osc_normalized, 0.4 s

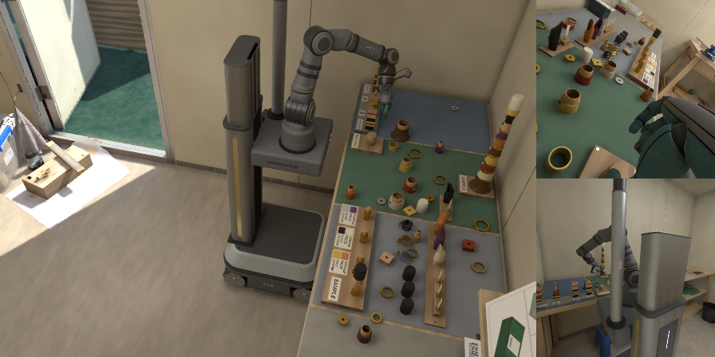R 386 123 150, 22 -2 -98, -14 -99 -1, 30, tips 13 10 91, 13 68 91, 6 36 62. Base. Camera 312 -1491 1318, -17 69 -70, 97 25 1

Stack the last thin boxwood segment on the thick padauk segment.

[0.238, -0.668, -0.112, -0.016, -0.043, -0.118, 0.27, 0.000, 0.000, 0.000, 0.000, 0.000, 0.000, 0.000, 0.000, 0.000, 0.000, 0.000, 0.000]
